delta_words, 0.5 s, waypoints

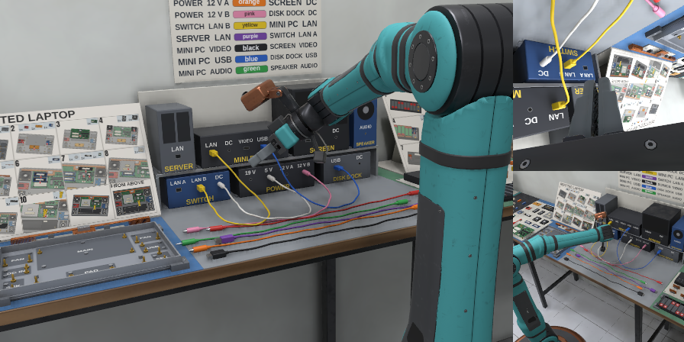R -13 273 1196, -76 61 22, -27 1 -96, 3. Camera 415, -1 24 97, 100 4 0

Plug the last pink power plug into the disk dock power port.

R left 106 down 20 near 61 tipnear 1 ccw 28 tipright 1 open 4
